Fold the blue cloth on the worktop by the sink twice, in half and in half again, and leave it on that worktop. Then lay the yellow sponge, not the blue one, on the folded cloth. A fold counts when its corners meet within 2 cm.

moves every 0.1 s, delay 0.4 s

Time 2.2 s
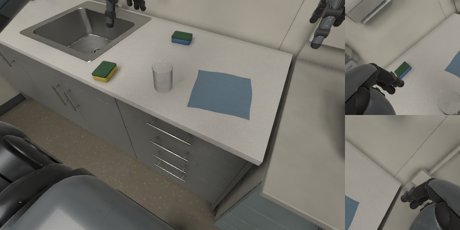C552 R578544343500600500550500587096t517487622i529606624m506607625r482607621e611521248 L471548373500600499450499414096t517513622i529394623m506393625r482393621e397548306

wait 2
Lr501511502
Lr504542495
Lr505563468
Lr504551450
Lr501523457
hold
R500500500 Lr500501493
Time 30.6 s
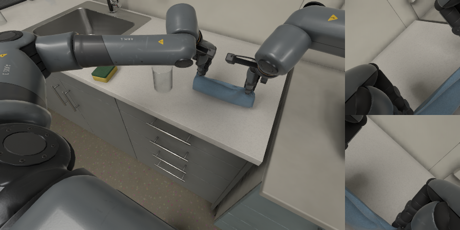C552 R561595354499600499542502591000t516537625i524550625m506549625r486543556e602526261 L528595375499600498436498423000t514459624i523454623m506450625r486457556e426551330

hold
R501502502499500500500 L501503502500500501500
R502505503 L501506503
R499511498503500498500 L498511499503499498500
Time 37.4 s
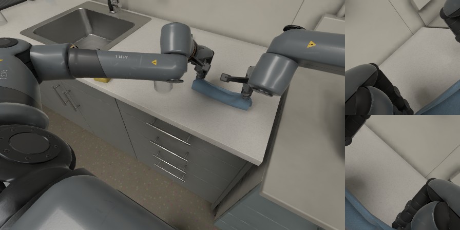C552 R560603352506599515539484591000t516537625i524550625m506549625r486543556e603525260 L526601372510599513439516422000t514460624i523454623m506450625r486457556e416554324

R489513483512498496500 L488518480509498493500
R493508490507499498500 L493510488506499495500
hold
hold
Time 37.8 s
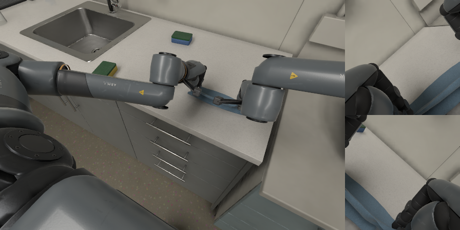C552 R556610345510596526534472590000t516537625i524550625m506549625r486543556e604528260 L521609364517596523443528423000t515460624i523454623m506450625r486457556e409559318

R501501500500500500500
R500500500
hold
hold
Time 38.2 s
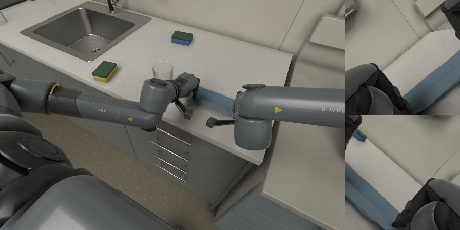C552 R554613342513593535532463587000t516537625i524550625m506548625r486543556e604530261 L519613360522593530447537424000t515460624i523454623m506450625r486457556e407562315

hold
Rt504529487i499487494m500489493r500500501 Lt505473488i499508496m500511493r500500501
Rt502514494i500498498m500500497r500499505 Lt504489495i500498500m500500497r500501505
Rt501497498i501511501m500514500r500498508 Lt502506499i501486502m500488500r500503507
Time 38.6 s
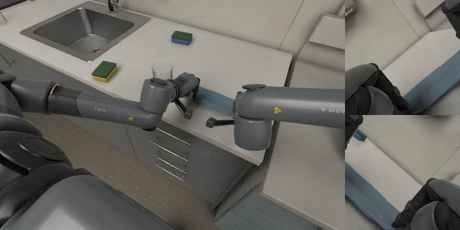C552 R554613342513593535532463587000t516537625i524550625m506548625r486543556e604530261 L519613360522593530447537424000t515460624i523454623m506450625r486457556e407562315

Rt501491499i501512500r500500507 Lt502512500i502483501m500486500r500501505
Rt500488500i501516500m500516501r500500506 Lt502516500m500485501r500500506
Rt500492501i501510500m500508501r500499504 Lt501510500i501491500m500493500r500500504
Ri500505500 Lt500504500m500498500
hold
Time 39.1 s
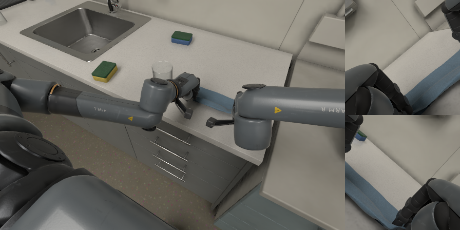C552 R554613342513593535532463587006t517535623i524557625m506559624r487541563e603530261 L519613360521593530447537424005t516463623i524443625m506441624r487460562e407562315

Ri500499500m500499500 Lt500499500i500499500
hold
hold
R496490492 L496491492t500503500i500497500m500497500
R493481484 L492482486
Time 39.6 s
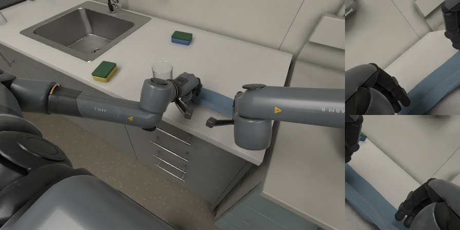C552 R554613342513593535532463587023t517527624i525566625m506566625r487540567e603530261 L519613360521593530447537424022t517473623i525434625m506434624r487460566e406562315

R498477478499500500500 L492478490500503501500
R507479476498501501500 L495479498499507503500
R515484480496502502500 L499484505497511505500
R519488483494502503500 L501490508496514507500
R522488482493502503500e512482471 L501492511496515507500
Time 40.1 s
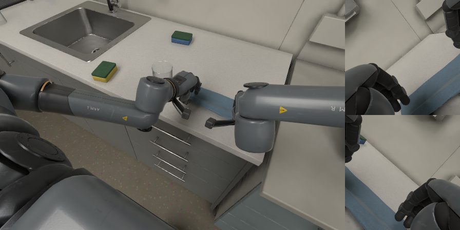C552 R552606336512593535532463587022t517527624i525566625m506566625r487540567e605525258 L516607357522593530445537425027t517475623i525431625m506431624r487460566e404555313

R524487480493502502500e513483467 L501490513496515506500
R524486479493502502500 L501488514497515506500
R525486478493502503500 L501488515497515507500
R526486479493502503500 L502488515496515507500
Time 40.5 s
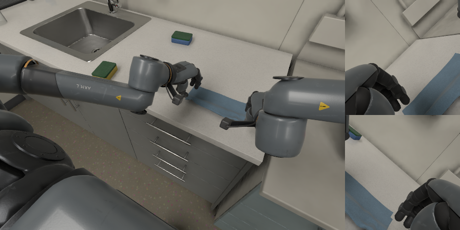C552 R560600327510596527535471589022t517527624i525566625m506566625r487540567e611518246 L515602360518596521428527436028t517476623i526431625m506431624r487460566e403543313

R525487479493502503500 L502489515496515507500
R525487479493502503500 L502489515496516507500
R525486479493502503500 L502489514496516507500
R524487479493502503500 L502489513496515507500
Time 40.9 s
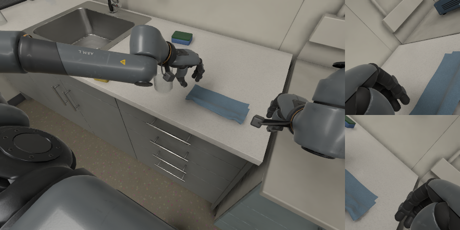C552 R571594317507598517539482590022t517527624i525566625m506566625r487540567e617513229 L516596366513598512413517453028t517476623i526431625m506431624r487460566e406537316

R523488480493502502500 L502489512496514507500
R520489483494502502500 L502491510497513506500
R516491487496501502500 L501493508498510504500
R509495493 L500496505499505502500
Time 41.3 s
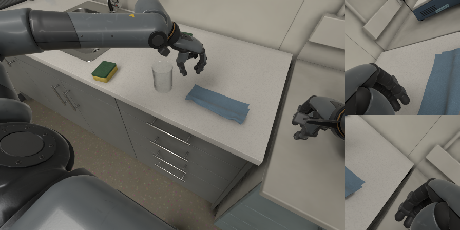C552 R581588307502600507542493590022t517527624i525566625m506566625r487540567e619513212 L517591372504600504403505474028t517476623i526431625m506431624r487460566e413538322

R502499498499500500500
hold
hold
hold
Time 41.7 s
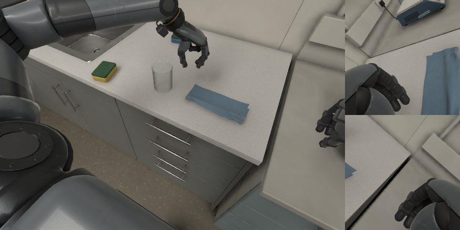C552 R588584301500600501544499590022t517527624i525566625m506566625r487540567e619514202 L517588376498600500401498489028t517476623i526431625m506431624r487460566e419539326

hold
R496504510498499499500
R491508523495498497500e499491539
R486512534493496496500e495491555
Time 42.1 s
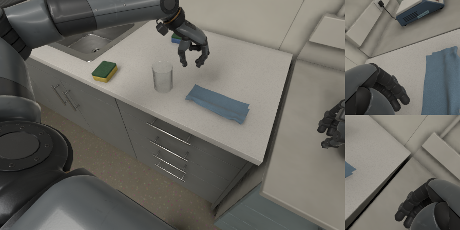C552 R588584301500600500544500590022t517527624i525566625m506566625r487540567e619514202 L517588376498600500401498489028t517476623i526431625m506431624r487460566e419539326

R483515541492495495500e490495562
R482517542492495495500
R482516541492494495500
R483515540492494495500
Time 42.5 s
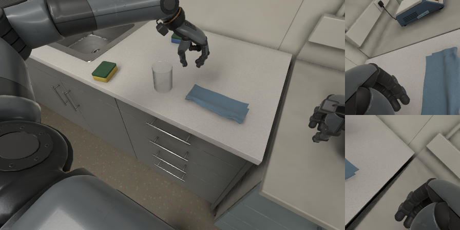C552 R585587310504600494541504591022t517527624i525566625m506566625r487540567e618512218 L517588376498600501401498489028t517476623i526431625m506431624r487460566e419539327

R483516540492495495500
R484519536493496496500
R486522532496496497500
R489525523498498498500
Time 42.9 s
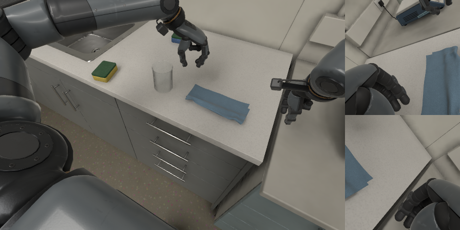C552 R577594328512597481533514593022t517527624i525566625m506566625r487540567e610514244 L517588376498600501401498489028t517476623i526431625m506431624r487460566e419539326

R492526515
R495522510
R497516507
R499508503
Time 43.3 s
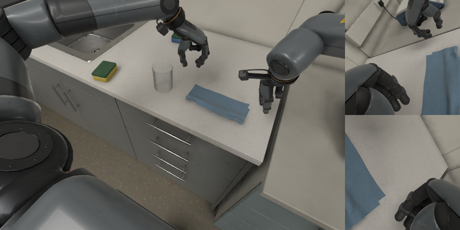C552 R571604341518595473530521593022t517527624i525566625m506566625r487540567e601521261 L517588376498600500401498489028t517476623i526431625m506431624r487460566e419539326

hold
R500500499
hold
hold
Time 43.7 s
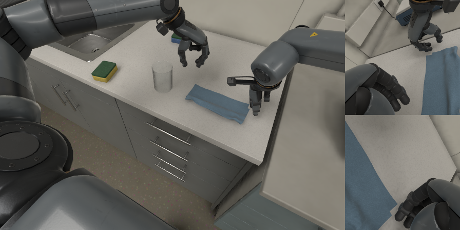C552 R569611345518595473530520593022t517527624i525566625m506566625r487540567e598525265 L517588376498600500401498489028t517476623i526431625m506431624r487460566e419539326

R498502499
R496504498
R496504498
hold
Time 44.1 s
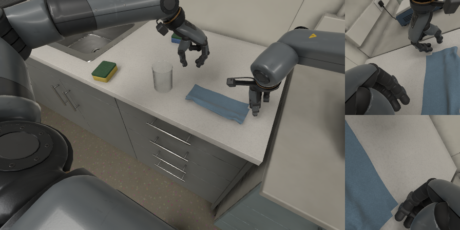C552 R569611345518595474530520593022t517527624i525566625m506566625r487540567e598525265 L517588376498600500401498489028t517476623i526431625m506431624r487460566e419539326

R500501500
R501502500
R500502500
R500501500
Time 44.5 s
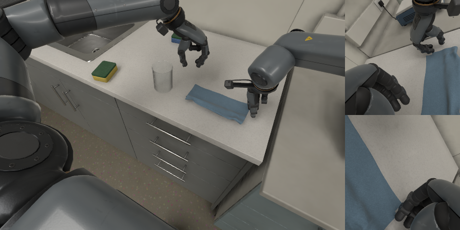C552 R568613344518595474530520593022t517527624i525566625m506566625r487540567e598526266 L517588376498600500401498489028t517476623i526431625m506431624r487460566e419539326

hold
hold
R500501500
R500502500
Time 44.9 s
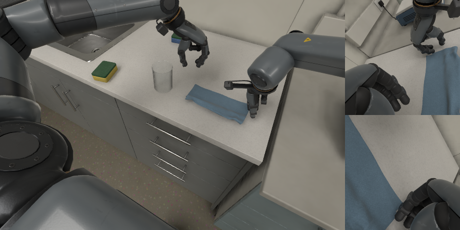C552 R568614345518595474530520593022t517527624i525565625m506566625r487540567e597526266 L517588376498600500401498489028t517476623i526431625m506431624r487460566e419539326

hold
R502501502i500501500
R503501504i500502500
R504501506
R504501506
R504501506
R504500506i500504501
R503501506
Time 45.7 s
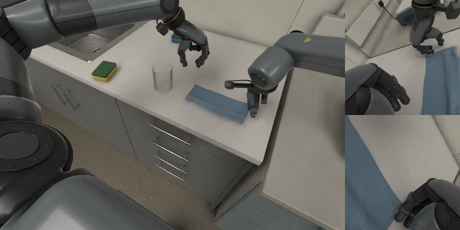C552 R569614346518595474530520593021t517527624i525564624m506566625r487540567e597527266 L517588376498600500401498489028t517476623i526431625m506431624r487460566e419539327

R502501504i500504501
hold
hold
R500495501501500501500t500498500i501507501m500503500
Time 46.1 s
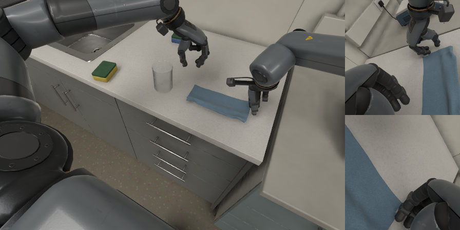C552 R570614349518595474530520593022t517527624i525565624m506566625r487540567e597528267 L517588376498600500401498489028t517476623i526431625m506431624r487460566e419539327

R500490503503502501500t500496500i501510501m500505500
R500492505507505502500i500505500
R499497505511508503500i500500499
R500500505512509504500i500497500
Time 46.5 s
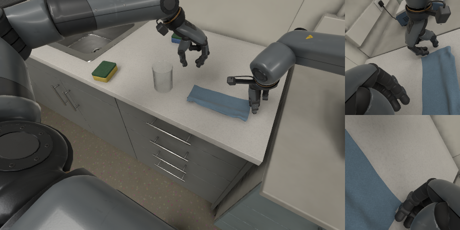C552 R571614349518595474530520593022t517527624i525566625m506566625r487540567e597528267 L517588376498600500401498489028t517476623i526431625m506431624r487460566e419539327

R500502505511508504500i500498500
R500502505509506503500
R500501504507504502500
R499501502504502501500
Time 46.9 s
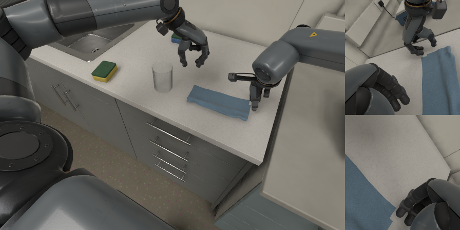C552 R570611352513598485537510592031t517523624i526572625m506571625r487540567e598526265 L517588376498600500401498489028t517476623i526431625m506431624r487460566e419539326

R500500500
hold
hold
R500500500 L500500500
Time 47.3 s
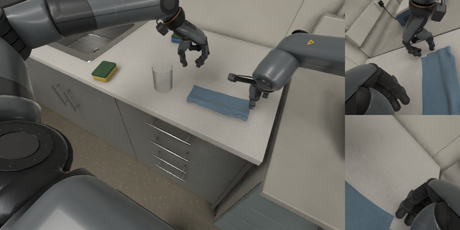C552 R570612354507600496545500589031t517523624i526571625m506571625r487540567e599526264 L517588376498600500401498489028t517476623i526431625m506431624r487460566e419539326

R500503500500498500500
R500507499500495500500
R501507499500496500500
R501506500
R500505500
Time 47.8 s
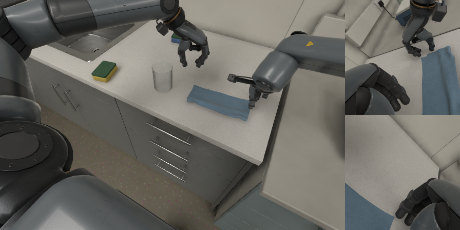C552 R570612354508600497544500590031t517523624i526571625m506571625r487540567e599527264 L517588376498600500401498489028t517476623i526431625m506431624r487460566e419539326

R500503500
R500504500
hold
R500503500
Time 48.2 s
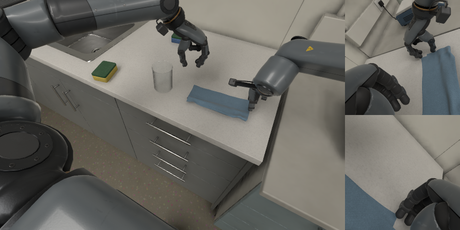C552 R570615354508600497541500591031t517523624i526571625m506571625r487540567e599528264 L517588376498600500401498489028t517476623i526431625m506431624r487460566e419539326

hold
hold
Rt500506500i500495500m500494500
R501503501
R501503502i499494500m500494500
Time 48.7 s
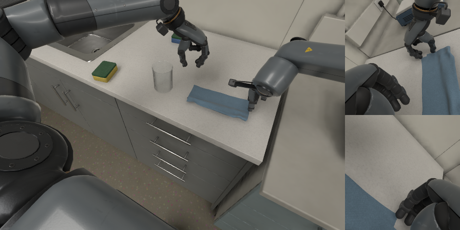C552 R570615354508600497541500591031t516523624i526570625m506571625r487540567e600528265 L517588376498600500401498489028t517476623i526431625m506431624r487460566e419539327

R502503503t501505500i499494500m500496500
R502504502t501506499i500497499m500497499r500500499
R502504502t502516496i499492498m500492497r500500497
Rt503523492i499489496m500489495
R501503501t502516494i499492498m500492497r500500497
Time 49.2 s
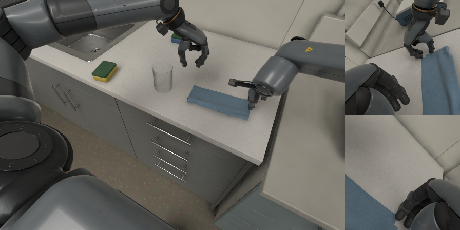C552 R571615355508600497541499591021t516528624i525566625m506564625r487540567e599528265 L517588376498600500401498489028t517476623i526431625m506431624r487460566e419539327

Rt500504499i500497500m500497500r500500497
Rt500498501i500500501m500502502r500500497
Rt500497502r500500497
R500502500t500496502r500500497
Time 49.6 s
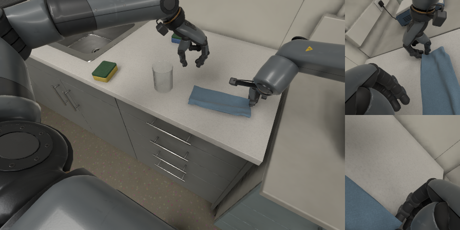C552 R571615356507600497541500591000t518544620i524557623m506555621r487540564e599529265 L517588376498600500401498489028t517476623i526431625m506431624r487460566e419539327

Rt500496502i500501501m500501501r500501498
Rm500501501
Rr500501500
R500501500t500497501i500503501m500502501r500500502
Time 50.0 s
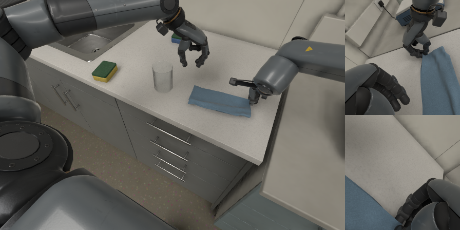C552 R571615356508600497541499591000t518541621i524557623m506555623r487540561e599529265 L517588376498600500401498489028t517476623i526431625m506431624r487460566e419539327

R500499500t499492501i501507501m500506501r500499505
R503498500t499489501i501510501m500510501r500499506
R506498500t500490500i501509500m500509500r500500505
R509498499t500494500r500500503
R512497498i500502500m500502500
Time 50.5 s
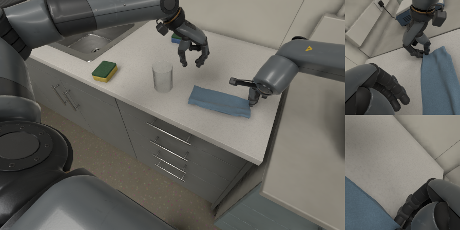C552 R571615356508600497541500591006t517536623i525558624m506558624r487541561e599529265 L517588376498600500401498489028t517476623i526431625m506431624r487460566e419539326

R513494496
R513490494
R511483492
R509478489
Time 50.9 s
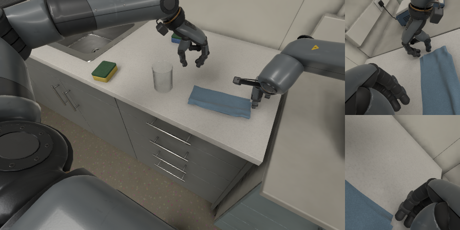C552 R575614356508600497541500591024t517527623i525567624m506567624r487540566e601528263 L517588376498600500401498489028t517476623i526431625m506431624r487460566e419539326

R510473481
R511470473
R510473465500500501500
R509479459501501502500
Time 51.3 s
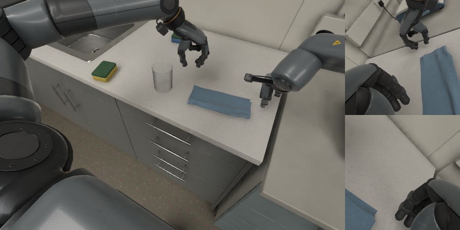C552 R580607352508600497540499591024t517526623i525567624m506567624r487540567e605524258 L517588376498600500401498489028t517476623i526431625m506431624r487460566e419539326

R508483456501501503500
R507484456500501503500
R506484457500501503500
R506485458
